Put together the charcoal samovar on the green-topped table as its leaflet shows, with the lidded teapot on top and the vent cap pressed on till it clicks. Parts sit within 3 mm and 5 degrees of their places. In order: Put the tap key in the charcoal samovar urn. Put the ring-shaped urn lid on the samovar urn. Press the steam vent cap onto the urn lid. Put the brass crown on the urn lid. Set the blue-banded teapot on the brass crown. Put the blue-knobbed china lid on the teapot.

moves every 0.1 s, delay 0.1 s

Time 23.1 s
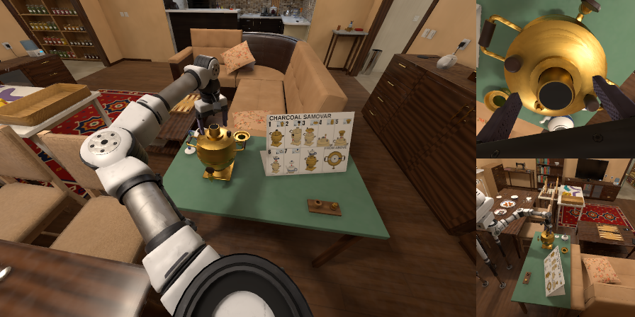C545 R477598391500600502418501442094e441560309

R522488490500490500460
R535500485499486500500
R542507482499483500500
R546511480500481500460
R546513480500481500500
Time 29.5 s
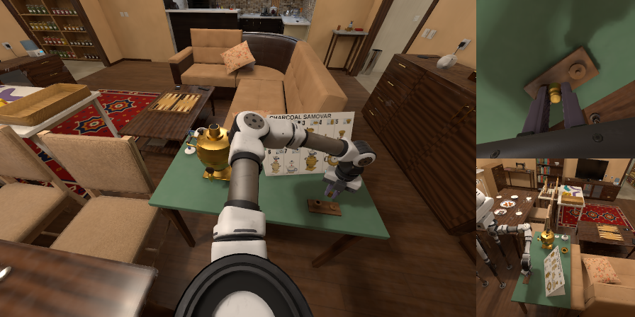C545 R594645344500600500586500449017e506565336

R459480530500496500500
R459480530500495501500
R458480531500495501500
R459480531500496500500
R459481530500496500500
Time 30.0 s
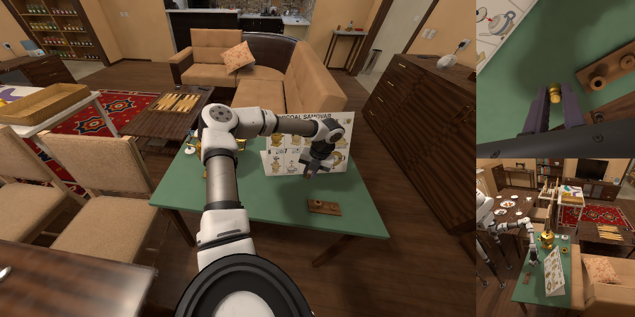C545 R572635360500600500590500456017e487559333

R458481530500496500500
R459480530500495500500
R459480530500495501500
R459481530500496501500
R458481530500496500500
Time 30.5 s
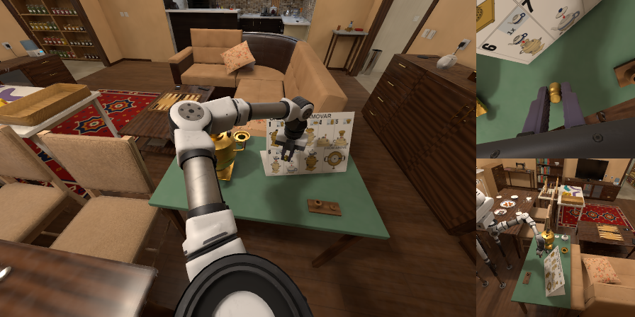C545 R550624375500600500593500463017e474555329

R457481530500495500500
R457480528500495500500
R457481526500496500500
R455481525500496501500
R454481523500496501500
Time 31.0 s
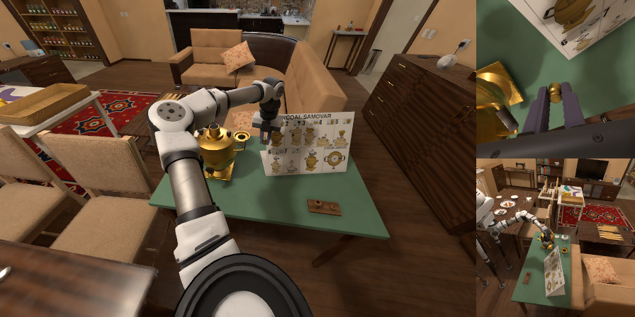C545 R530615388501600500595499470017e465553324

R453480521500495501500
R452480518500495500500
R451480516500495500500
R451481513500496500500
R451482511500496501500
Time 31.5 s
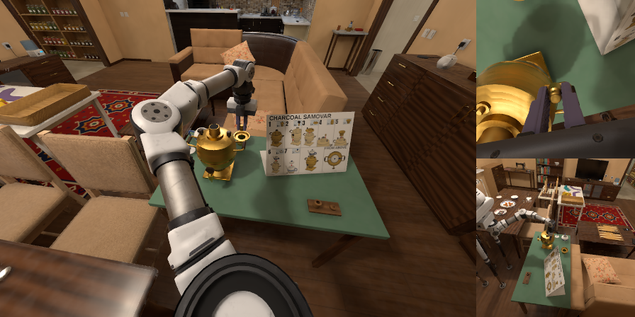C545 R503604400501600499598499478017e460551321

R452486508500496501500
R456491506500496501500
R468500504500497500500
R482507502500498500500
R493507501
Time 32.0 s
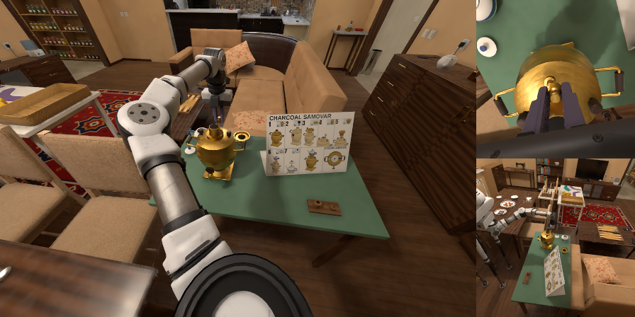C545 R480598404500600499599500485017e456550318

hold
hold
hold
R501506498
R502510497501499500500
R501511497
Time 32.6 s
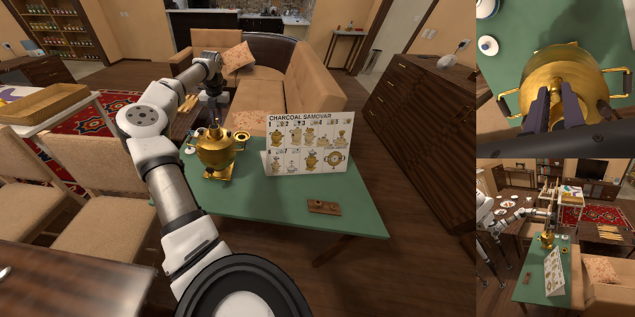C545 R478600404500600499599500486017e455551317

R500509499500500500500
R500509500
R500509500
R500509500
R500511499
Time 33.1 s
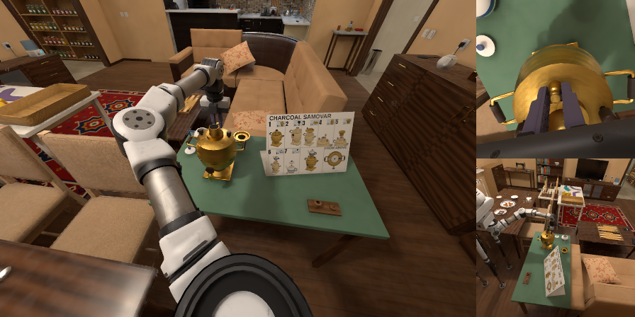C545 R479604403500600500599500486017e453553317

R500512499
hold
hold
hold
R500506500
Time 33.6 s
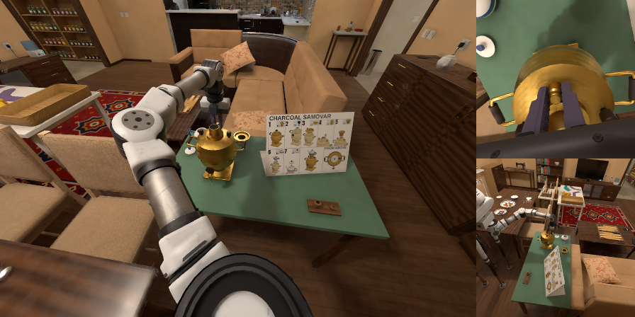C545 R479605403500600501599500487017e453553317

R500503500
R500499500
R500497500
R500496500
hold
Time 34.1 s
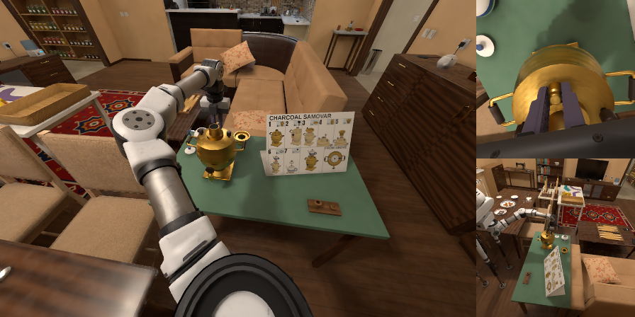C545 R479605403500600500599500486017e453553317

hold
hold
R500501500
R500503500500500500523
hold
hold
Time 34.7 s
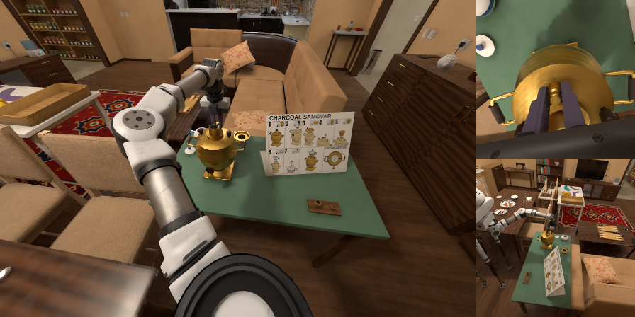C545 R479605403500600500599500486017e453553317

hold
hold
hold
hold
hold
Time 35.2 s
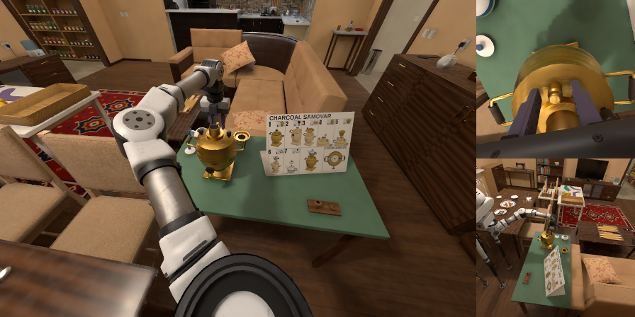C545 R479605403500600500599500486040e453553317

R500499500
R500491500
R500482500
R500471500
R500464500
R500467500
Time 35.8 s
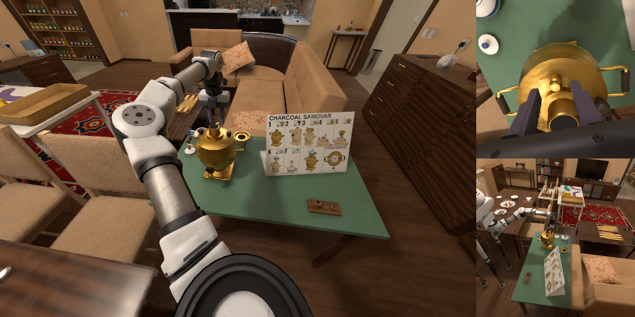C545 R479596403500600500599500486040e454550317

R500475500
R500488501
R500496501
R500500500
hold
B501500501
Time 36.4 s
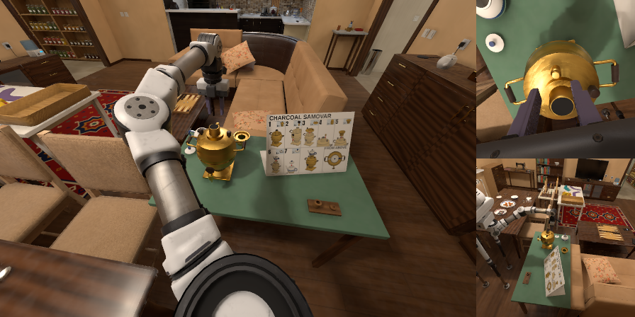C545 R479588403500600500599500486040e457546317

B505496507
B513489519
B523482534
B533475547
B541470557
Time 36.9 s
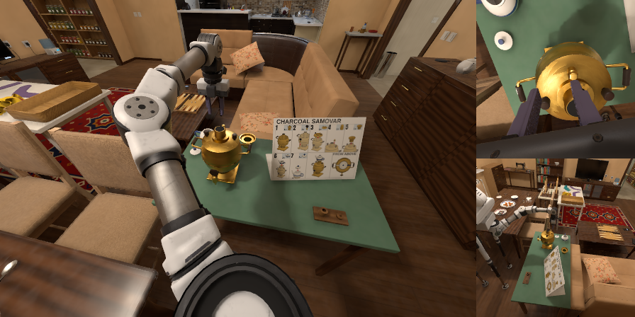C545 R479588403500600500599500486040e458546316

B546466565
B550464570
B551463573
B551463572
B548465567
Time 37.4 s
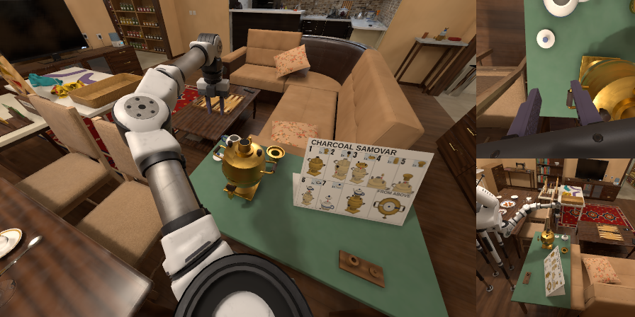C545 R479588403500600500599500486040e458546316

B543469560
B535474551
B527480540
B517487526
B508494511
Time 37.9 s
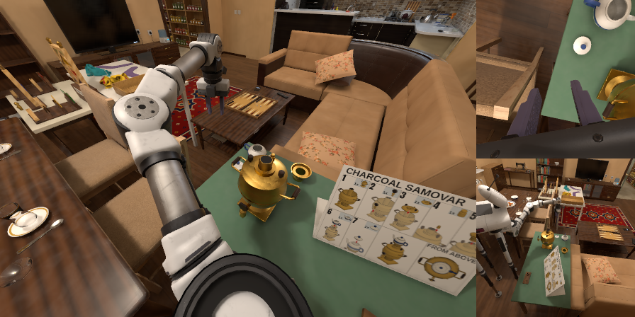C545 R479588403500600500599500486040e458546316

hold
hold
hold
hold
hold
hold
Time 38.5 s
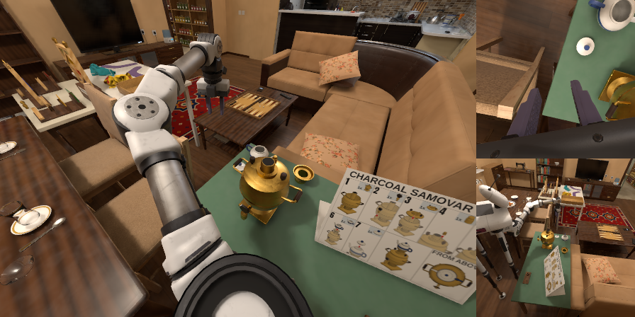C545 R479588403500600500599500486040e457546317

R508504498500497500540
R517509495500494500540
R529515492500490500540
R537519490500486500540
R543523489500484500540
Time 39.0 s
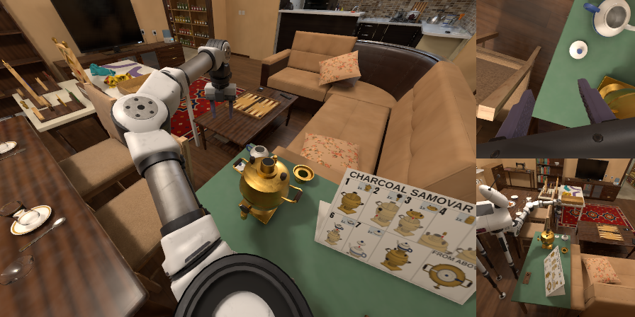C545 R488592401500600500600500497065e457546317

R546524488500483500538
R547524487500483500500e505511508
R547524487501483500500e506514510
R546525488500483500500
R547524488500483500500
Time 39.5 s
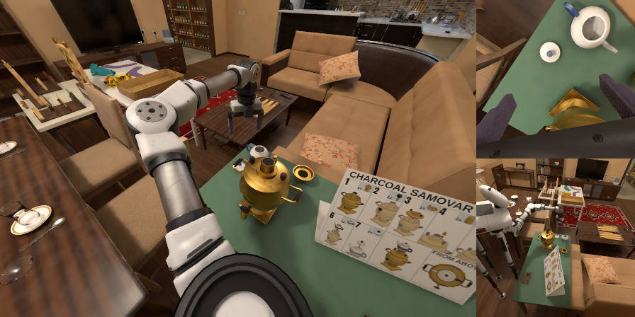C545 R509604395500600500597500525110e459550320

R547524487500483500500
R547524487501483499500
R546524487501483499500
R546524487500483500500
R546524488500483500500
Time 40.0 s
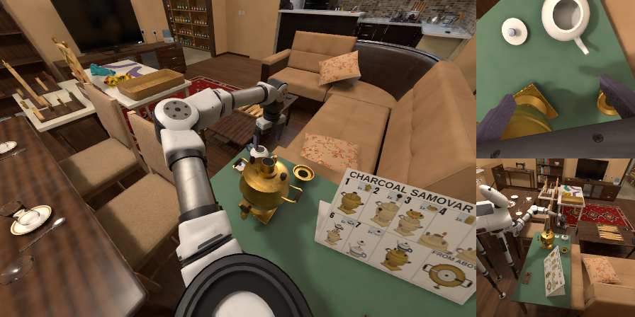C545 R533616389500600500585500553110e469552326

R547524488500483500500
R546524487500483500500
R546524487500483500500
R546525488501483500500
R546525488501483500500
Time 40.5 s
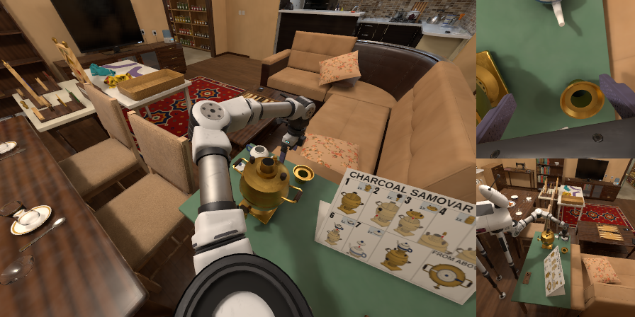C545 R560630382500600500562500579110e484557332

R542526488500483500500
R536527490500485500500
R525525493500489500500
R514519496501493500500
R506510498501496499500
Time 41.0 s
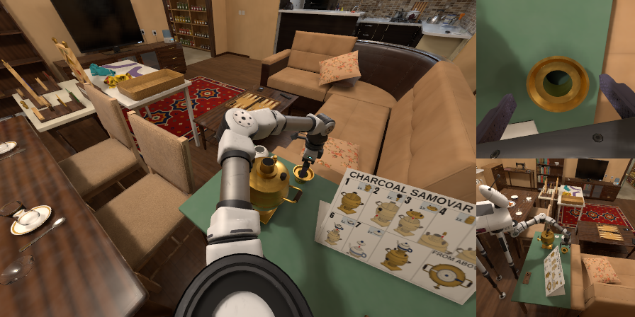C545 R577643377500600500541501591110e501563336

hold
R499500500500500500500
hold
R500502500
R502509500
R503517499
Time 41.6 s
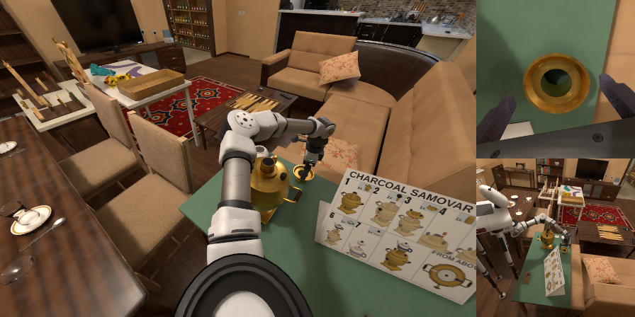C545 R579645377500600500538500593110e502565336

R502521499
R501520499
R500512500
hold
hold
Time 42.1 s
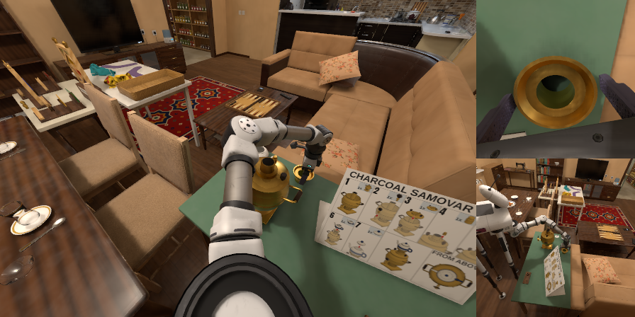C545 R580654377500600500538500593110e503569337

R500500499500501500460
R500500500500501500460
R500500500500500500460
hold
hold
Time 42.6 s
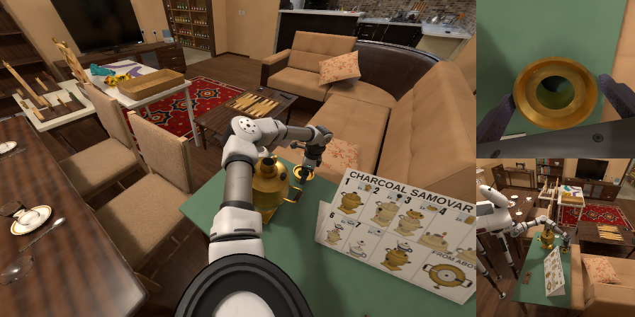C545 R580654377500600500538500592104e503569337

R500500500500500500460
R500499500500500500490
R500493500500500500490
R500486500500500500490
R500481500
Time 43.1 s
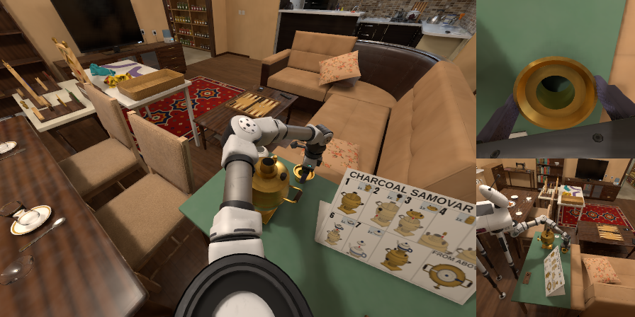C545 R580652377500600500538500592093e503569337

R500482501
R500488501
hold
hold
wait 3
R500491500500499500500
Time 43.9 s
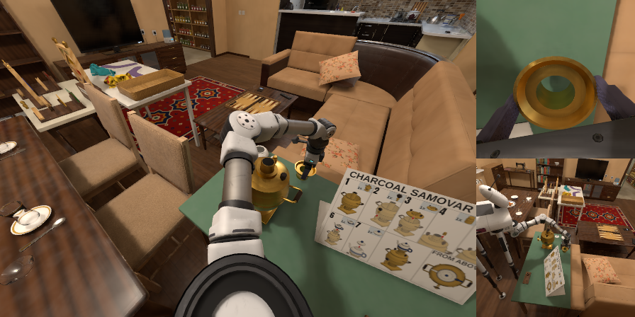C545 R580647377500600500538500592093e503565336

R499480499500498500500
R497466498500497500500
R494457496500496500500
R490452494499495500500
R485451491499494500500
